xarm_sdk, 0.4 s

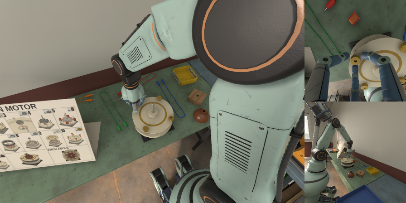R 386 109 105, -1 0 -100, -73 -69 0, 34, tips 0 -25 147, 22 12 147, -21 12 147. Base. Head -25 55. Camera 46 179 623, 52 -24 -82, -42 -91 0
arm.set_servo_cartesian([385.6, 108.7, 105.2, 179.7, 0.2, -46.5])
arm.set_gripper_position(201)
arm.move_thumb(0.0, -25.0, 146.6)
arm.move_index(21.6, 11.9, 146.6)
arm.move_middle(-21.3, 12.4, 146.6)
base.move(0.0, 0.0, 0.0)
head.move(-25.0, 54.9)

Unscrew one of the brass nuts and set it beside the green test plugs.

arm.set_servo_cartesian([385.3, 108.8, 105.3, 179.7, 0.2, -45.9])
arm.set_gripper_position(135)
arm.move_thumb(0.0, -20.0, 146.6)
arm.move_index(16.2, 9.7, 146.6)
arm.move_middle(-15.8, 9.0, 146.7)
base.move(-0.1, 0.0, 0.0)
head.move(-25.2, 54.9)
